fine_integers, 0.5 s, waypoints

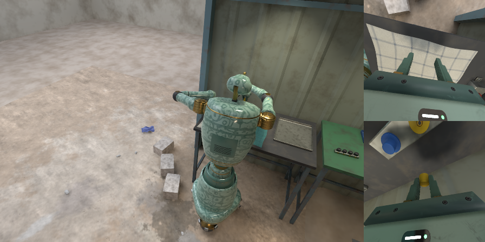R 689 -57 126, 37 -16 -92, 40 92 0, 23. L 394 232 58, 0 0 -100, 99 -13 0, 54. Base. Camera -1245 -91 1206, 75 27 -60, 35 -94 2
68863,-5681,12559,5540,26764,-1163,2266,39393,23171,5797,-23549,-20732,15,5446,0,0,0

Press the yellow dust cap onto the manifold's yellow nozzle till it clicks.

61721,-948,14462,8056,26242,-1681,1309,39398,23185,5786,-23549,-20732,14,5446,15,-11,-5
